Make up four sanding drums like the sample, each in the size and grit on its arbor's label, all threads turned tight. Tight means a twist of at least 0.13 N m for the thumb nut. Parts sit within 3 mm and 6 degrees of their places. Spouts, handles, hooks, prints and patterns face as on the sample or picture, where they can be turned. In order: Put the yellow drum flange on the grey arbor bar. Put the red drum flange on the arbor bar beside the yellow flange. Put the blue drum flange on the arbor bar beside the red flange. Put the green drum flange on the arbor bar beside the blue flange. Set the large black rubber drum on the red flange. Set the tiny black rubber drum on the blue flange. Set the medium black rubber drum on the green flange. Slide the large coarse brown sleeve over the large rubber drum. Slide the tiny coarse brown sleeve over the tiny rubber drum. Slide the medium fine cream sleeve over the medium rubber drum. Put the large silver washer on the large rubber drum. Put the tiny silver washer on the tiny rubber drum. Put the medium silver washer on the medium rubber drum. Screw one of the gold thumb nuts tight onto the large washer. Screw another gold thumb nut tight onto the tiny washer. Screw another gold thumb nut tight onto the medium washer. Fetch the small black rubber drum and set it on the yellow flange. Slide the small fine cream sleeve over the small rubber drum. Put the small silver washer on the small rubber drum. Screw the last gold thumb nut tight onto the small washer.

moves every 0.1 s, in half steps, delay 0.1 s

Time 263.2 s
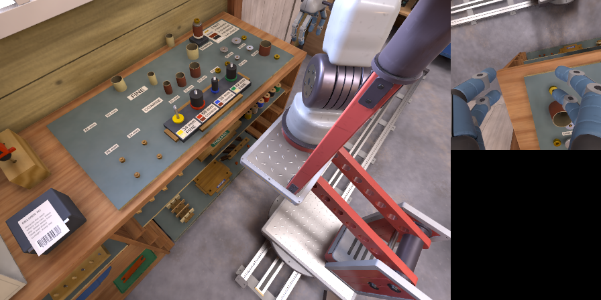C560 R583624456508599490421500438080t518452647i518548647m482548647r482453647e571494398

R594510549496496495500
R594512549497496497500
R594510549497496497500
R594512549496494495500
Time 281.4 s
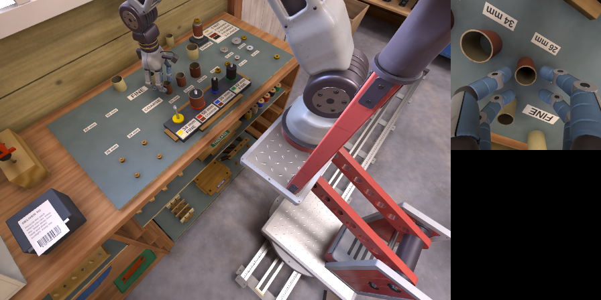C560 R441643405501600499480499402035t519474647i518526647m482526646r482476647e500511379

Rr500498500
Rt500499500
hold
Rt500501500i500499500m500497499r500502500
Rt500505500i500495500m500494499r500505500
Rt500508500i500492500m500491499r500508500
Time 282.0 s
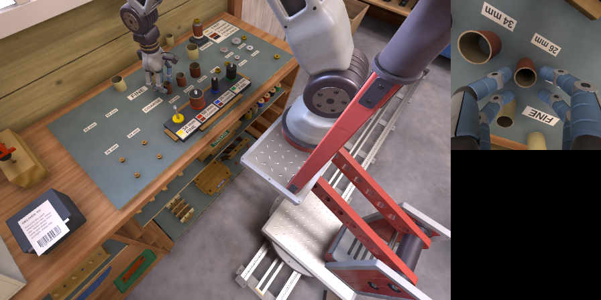C560 R442643405501600499480499402035t519475646i518526646m482524647r482475647e499511379

Rt500510500i500490500m500489500r500511500
Rt500502500i500498500m500499500r500502500
Rt500504498i500492497m500495498r500506497
Rt500508496i500484494m500489495r500511495
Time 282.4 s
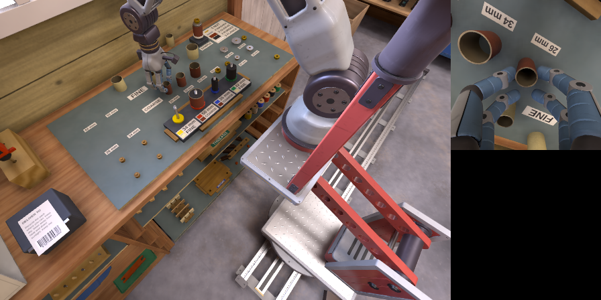C560 R442643405501600499480499402025t519480647i518522647m482516646r482483647e499511379

Rt500512495i500481492m500484493r500516493
R500498500r500512495
R501490502t500515495i500480493m500492497r500509497
R506478500i500481493
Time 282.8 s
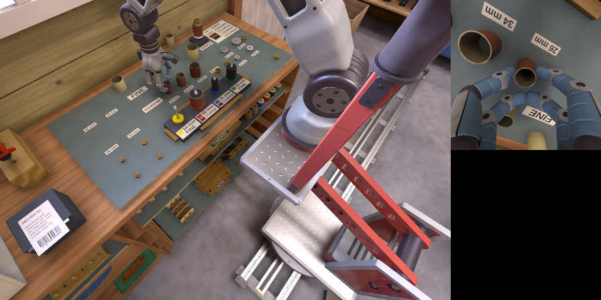C560 R442643405501600499480499402022t519481646i518519646m482506642r482494642e500511379

R523466499500506500500
R543456498500514500500i500480493
R563448497500522500500
R578444496500528500500
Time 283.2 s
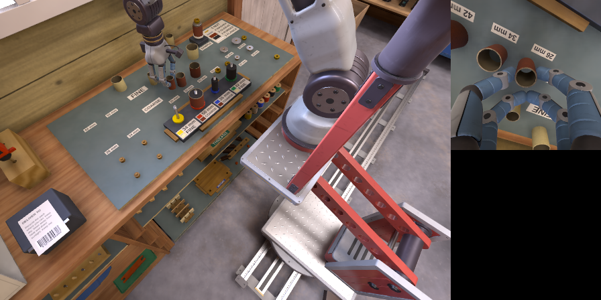C560 R448635404500600499473500404022t519482646i518520646m482506642r482494642e505506377

R587444497500530500500
R590448497499528498500
R591450496499528498500
R590454497499528498500
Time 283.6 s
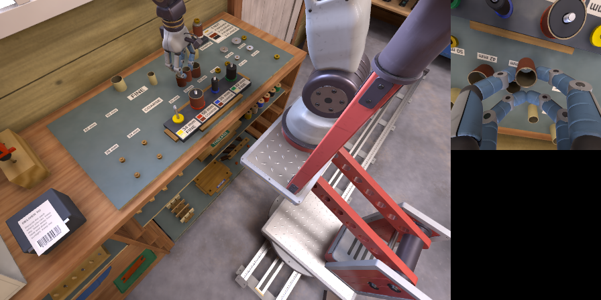C560 R466624404500600499454499411022t519482646i518520646m482506642r482494642e522495373

R585460496502526499500
R578470496500524497500
R561486498499520498500
R544502499499514498500
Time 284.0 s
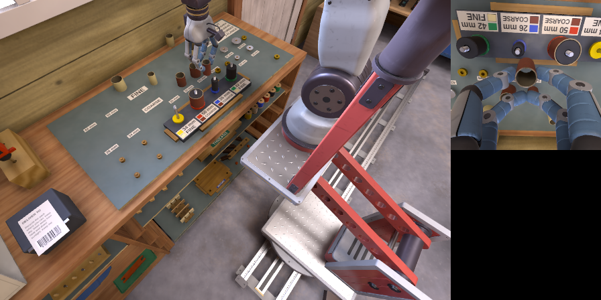C560 R484616403500600499438500422022t519482646i518520646m482506642r482494642e538487367

R524508498
R510508499502502499500
hold
R500502500
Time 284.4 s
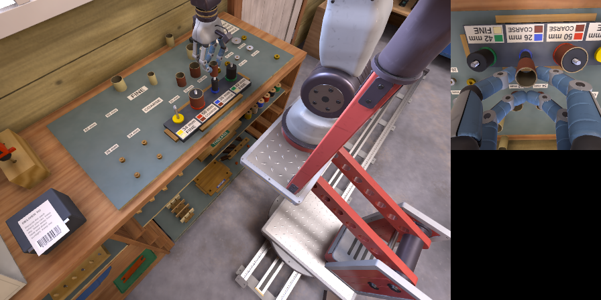C560 R488617402501600500434500425022t519482646i518520646m482506642r482494642e542486366

hold
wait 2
R500504500
R501506502
R501510502
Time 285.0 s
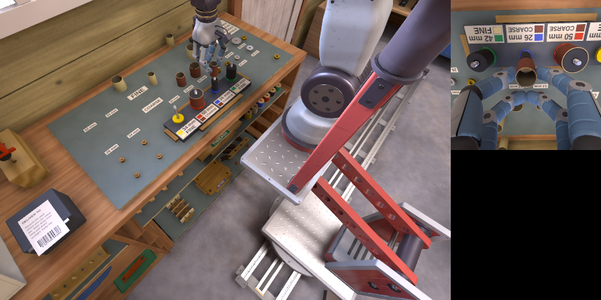C560 R488618402501600500434500425022t519482646i518520646m482506642r482494642e541486366

R500510500
R500512500
R500512500
R500512500
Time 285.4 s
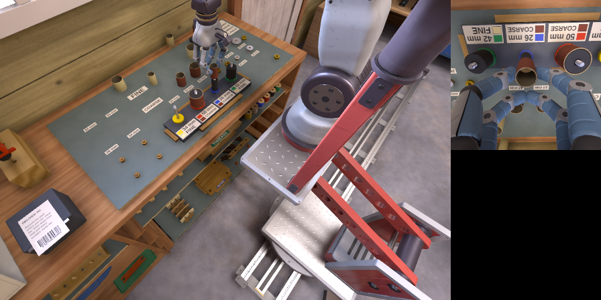C560 R488620402501600500434500425022t519482646i518520646m482506642r482494642e540487367

R500510500
R500510500
R500510500
R500512500
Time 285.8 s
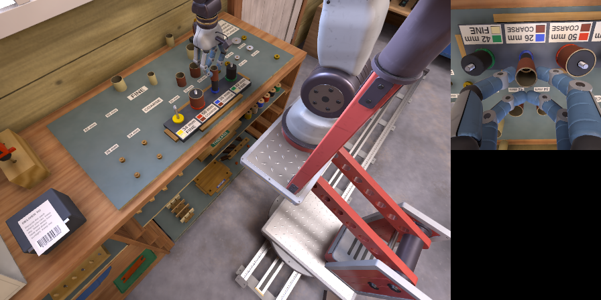C560 R488622403501600500434500425022t519482646i518520646m482506642r482494642e538487368

R500510500
R500506500
hold
R500502500
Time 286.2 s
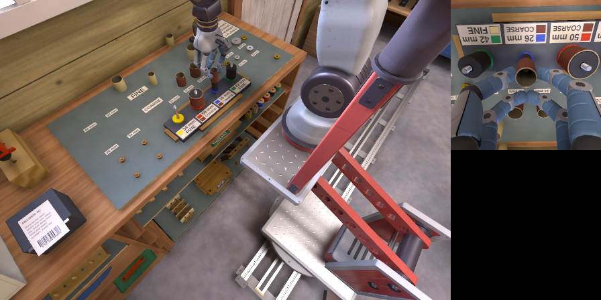C560 R489624402501600500434500425022t519482646i518520646m482506642r482494642e537488369

hold
R500504500
R500512500
R500524500
R500532500
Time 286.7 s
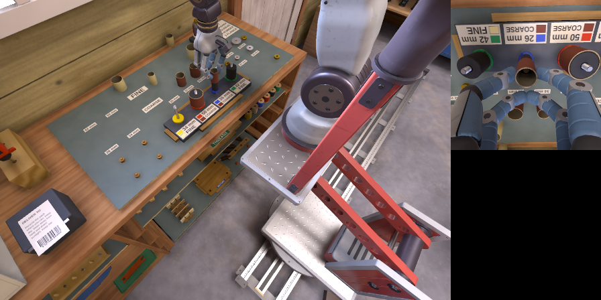C560 R489625402501600500434500425022t519482646i518520646m482506642r482494642e536488369

R500536500
R500534500
R502530499
R502524499
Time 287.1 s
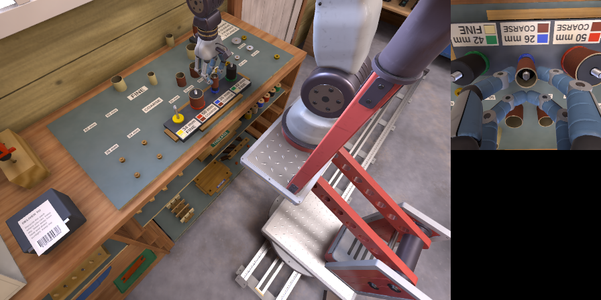C560 R488631403501600499434500425022t519482646i518520646m482506642r482494642e532490373

R500518500
R500512500
hold
hold
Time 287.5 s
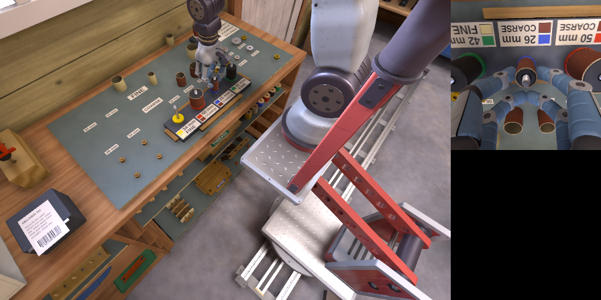C560 R488634402501600499434500425022t519482646i518520646m482506642r482494642e529492374

hold
R500500500
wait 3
Rt500508497i500487496m500495498r500504498
Rt500501500i500498500m500499500r500501500
Rt500499500i500501500m500501500r500499500
hold
Rt500500499i500501500m500501500r500499500
Rt500499500m500501500r500499500
Rt500496500i500504500m500504500r500496500
Rt500491500i500508500m500514502r500486502
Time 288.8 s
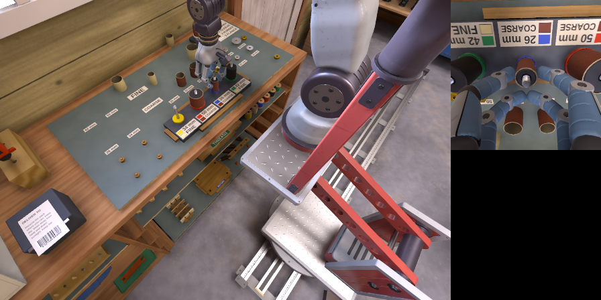C560 R488635402501600500434500425027t519479646i518522647m482508643r482492643e529492374

Ri500508500m500516503r500483503
Rt500496500i500504500m500514503r500485503
Ri500500499m500509502r500491502
Rt500501500i500498500
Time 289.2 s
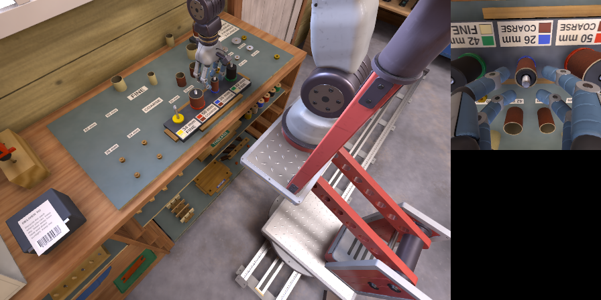C560 R488635402501600500434500425042t519471646i518529647m482524646r482476646e529492374

R500494500
R500480500r500498500
R496460501498502501500
R483442501498506501500m500501500r500499500
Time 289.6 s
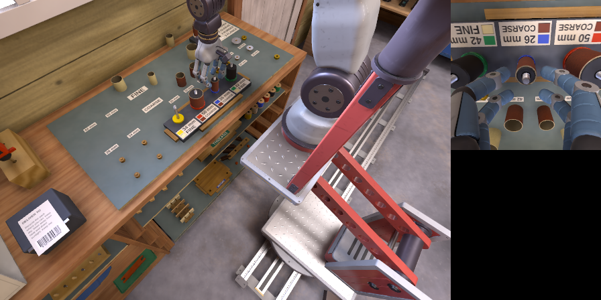C560 R488632402501600499434500425040t519472646i518528647m482527646r482473646e531491373

R460436502500512500500
R424450504502522499500
R399472505500528500500
R387494507500530500500
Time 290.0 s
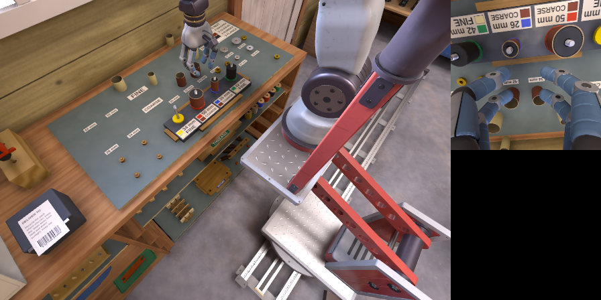C560 R477620403501600500425500433040t519472646i518528647m482528646r482472646e534489369

R386504508500532500500
R385512506498532501500
R386514505498530501500
R387516507500530500500
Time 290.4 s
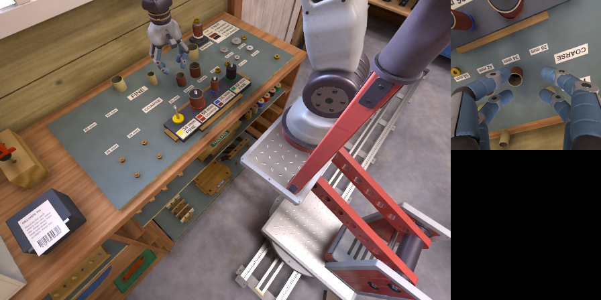C560 R453621405501600499412500452040t519472646i518528647m482528646r482472646e519496373

R386516508501532502500
R386516508501532502500
R386518505500530503500
R386518505500530503500
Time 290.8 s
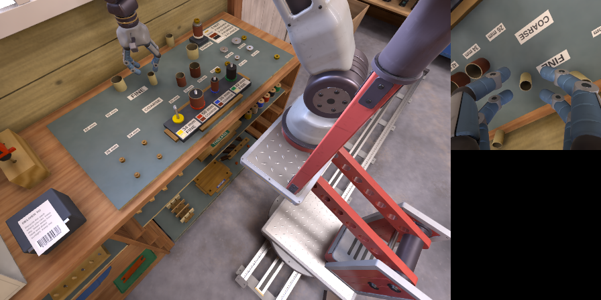C560 R428624406501600500404501474040t519472646i518528647m482528646r482472646e502508376

R390518507501530502500
R400520506500528500500
R415518504498524501500
R436518505500518503500
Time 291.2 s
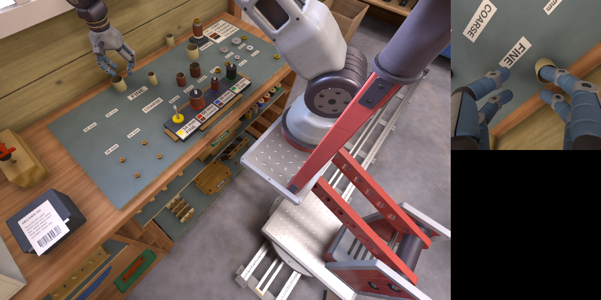C560 R406628408501600499400501495040t519472646i518528647m482528646r482472646e487524378

R456516504501512502500
R476512502501506502500
R488508502
hold
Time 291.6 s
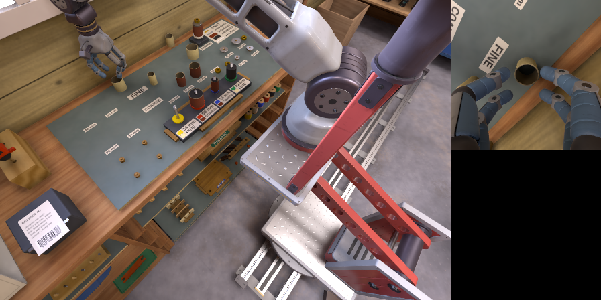C560 R398632408501600500400501502040t519472646i518528647m482528646r482472646e480534379

hold
hold
R499512498
R499524498
R500536500
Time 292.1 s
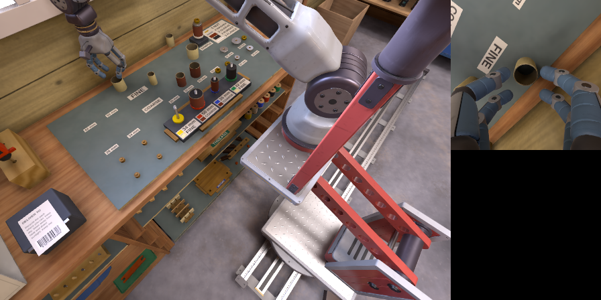C560 R397632408500600500400500502040t519472646i518528647m482528646r482472646e480534379

R502538499
R500536500
R500528500
R501520502
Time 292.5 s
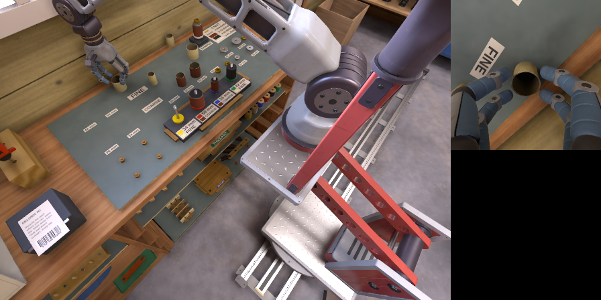C560 R397640408500600500400500502040t519472646i518528647m482528646r482472646e478538380

R500514500
R500506500
hold
hold
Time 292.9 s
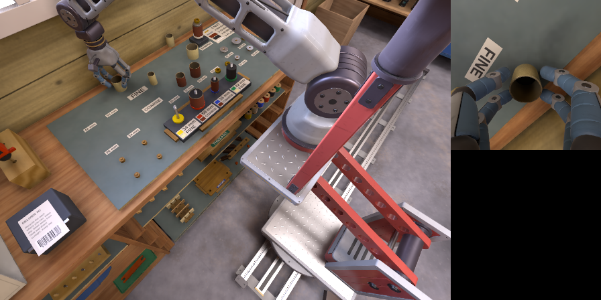C560 R397643408500600500400500502040t519472646i518528647m482528646r482472646e477539380

hold
Rt500501500i500498500m500499500r500501500
Rt500505500i500494500m500495500r500505500
Rt500508500i500491500m500492500r500508500
Rt500510500i500495500m500490500r500510500
Rt500504500i500495500m500495500r500505500
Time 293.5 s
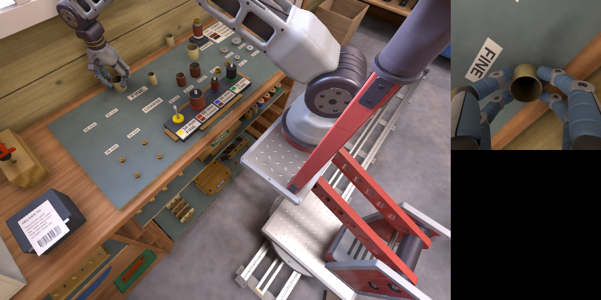C560 R398643408500600500400500502028t519478646i518522647m482522646r482477646e477539380

Ri500496498r500503499
Rt500505497i500487495m500490496r500509496
Rt500511495i500481492m500482493r500517493
R500498500t499513495i500480492m500481492r500519492
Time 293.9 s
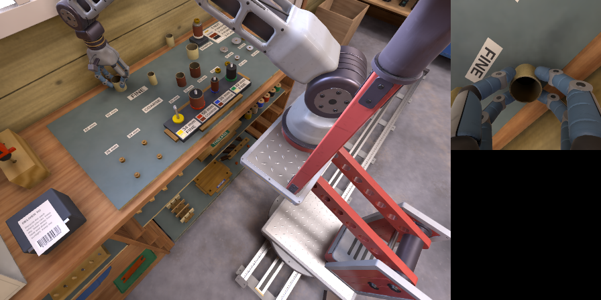C560 R398643408500600500400500502023t519480646i518519646m482520646r482480646e477539380

R502488499i500482493
R506476500m500483494
R523464502500496500500i500483494r500518494
R544456505500492500500t500512496
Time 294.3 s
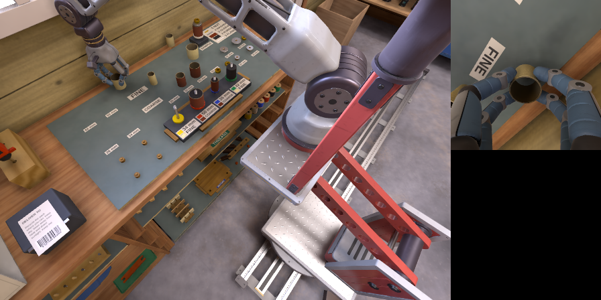C560 R399640408500600500400500502021t519481646i518518645m482519645r482481645e478537380

R570452506500484500500
R590458507499478498500
R601464508500476500500
R604472508500476500500
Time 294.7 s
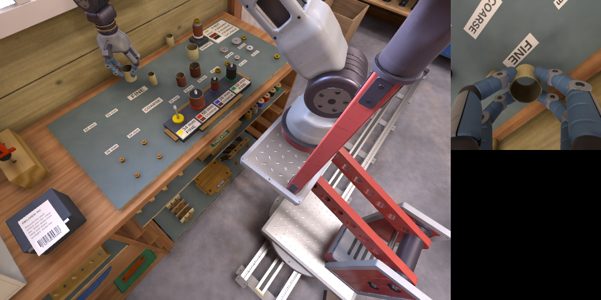C560 R414631409500600499401500489021t519481646i518518646m482519646r482481646e488523379

R606474510499476498500
R606478510500476497500
R606478510502476499500
R606478507500476500500
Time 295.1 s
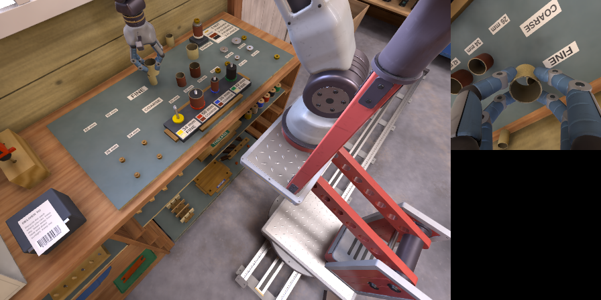C560 R437625411500600500404500472021t519481646i518518646m482519646r482481646e503508379

R606478510499476498500
R606478510500476497500
R606478510500476497500
R606478507500476500500
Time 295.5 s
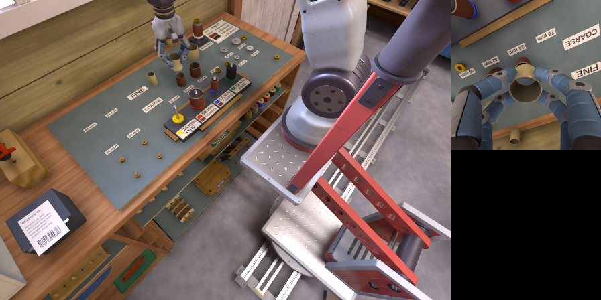C560 R460621413500600500411500455021t519481646i518518646m482519646r482481646e519497377

R606480510500476500500
R606478510500474497500
R607480509500474497500
R606484507500476500500
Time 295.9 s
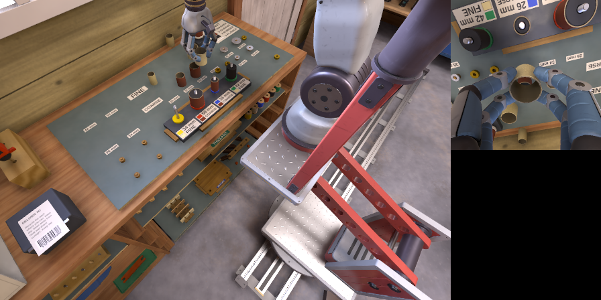C560 R482616415500600499421500439021t519481646i518518646m482519646r482481646e534490373

R599490508500478500500
R586496508500480497500
R568506505500484497500
R548514504500490497500
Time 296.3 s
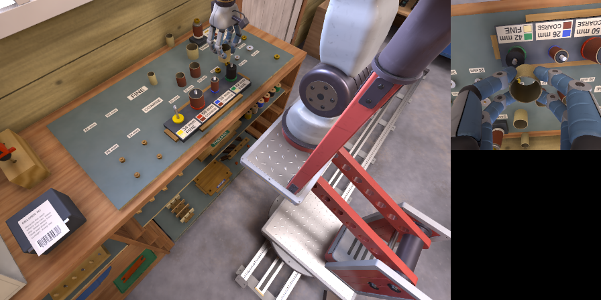C560 R502615416500600499431499428021t519481646i518518646m482519646r482481646e547485369

R525514502500494500500
R508510501500498500500
R503506500
hold
